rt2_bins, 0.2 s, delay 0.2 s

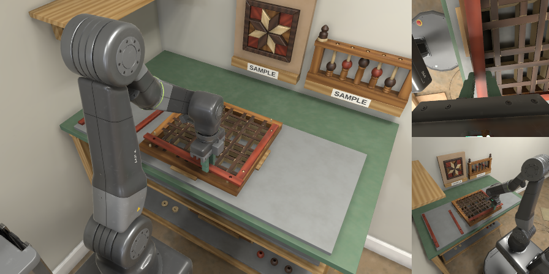R 403 -33 902, 0 -1 -100, 100 -6 0, 21. Base. Camera -165 -384 1661, 61 39 -69, 53 -85 -1

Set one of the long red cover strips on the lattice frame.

0 128 128 128 127 128 129 255 128 128 128
